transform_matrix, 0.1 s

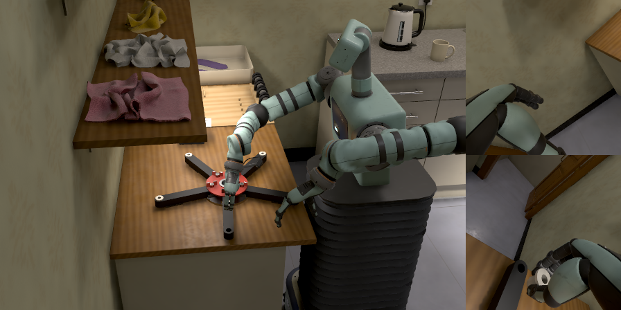R 499 143 105, 11 2 -99, 34 94 5, 11, tips 13 25 104, 20 48 106, 5 48 105. L 361 470 311, 0 0 -100, -98 -18 0, 81, tips 13 10 103, 18 -89 104, 3 -90 105. Base. Camera 622 1433 1123, -9 -84 -54, -99 10 0
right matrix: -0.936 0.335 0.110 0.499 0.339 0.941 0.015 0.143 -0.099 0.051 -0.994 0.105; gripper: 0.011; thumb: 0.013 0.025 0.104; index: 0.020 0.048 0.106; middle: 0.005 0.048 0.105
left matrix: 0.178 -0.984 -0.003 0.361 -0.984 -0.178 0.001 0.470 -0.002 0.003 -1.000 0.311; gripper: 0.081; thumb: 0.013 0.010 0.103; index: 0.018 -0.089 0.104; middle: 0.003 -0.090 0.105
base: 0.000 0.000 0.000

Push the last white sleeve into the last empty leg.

right matrix: -0.934 0.334 0.126 0.510 0.341 0.940 0.034 0.173 -0.107 0.074 -0.991 0.080; gripper: 0.000; thumb: 0.014 0.035 0.101; index: 0.018 0.040 0.103; middle: 0.005 0.044 0.103
left middle: 0.003 -0.089 0.105
